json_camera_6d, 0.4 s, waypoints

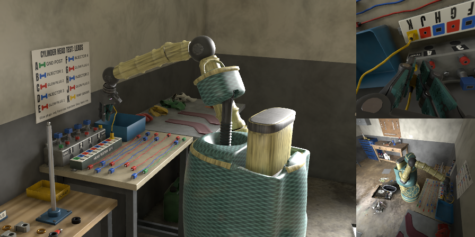R -374 -12 2217, -23 84 49, -78 14 -61, 13. Base. Camera 1561, 2 -96 -27
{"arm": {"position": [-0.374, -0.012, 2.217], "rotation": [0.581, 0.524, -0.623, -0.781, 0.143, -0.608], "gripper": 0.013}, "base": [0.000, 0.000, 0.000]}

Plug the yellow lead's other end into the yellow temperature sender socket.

{"arm": {"position": [-0.380, 0.007, 2.228], "rotation": [0.580, 0.537, -0.612, -0.780, 0.150, -0.608], "gripper": 0.000}, "base": [0.000, 0.000, 0.000]}
